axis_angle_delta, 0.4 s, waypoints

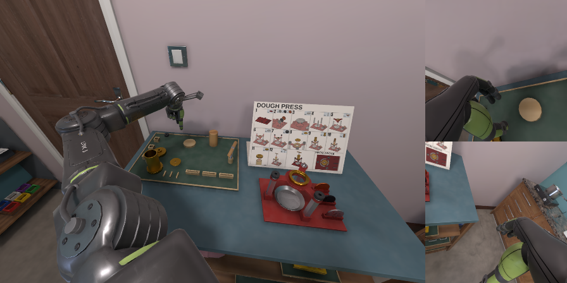R 422 -294 252, 0 0 -100, 100 0 0, 96, tips 15 -12 123, 21 106 124, 4 106 125, -13 107 122, -28 104 102. L 379 690 153, 0 0 -100, -38 -93 0, 42, tips 15 -18 125, 24 -75 126, 6 -75 125, -10 -40 66, -22 -39 60. Base. Head 51 38. Camera 76 68 573, 50 61 -62, 77 -63 0

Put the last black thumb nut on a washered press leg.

right position: 0.0 0.0 0.0
left position: -2.1 13.0 -6.6; rotation: 0.80 0.19 -0.57 0.5; gripper: 4.2; thumb: 0.0 0.0 0.0; ring: 0.0 0.0 0.0; little: 0.0 0.0 0.0
base: 0.0 0.0 0.0
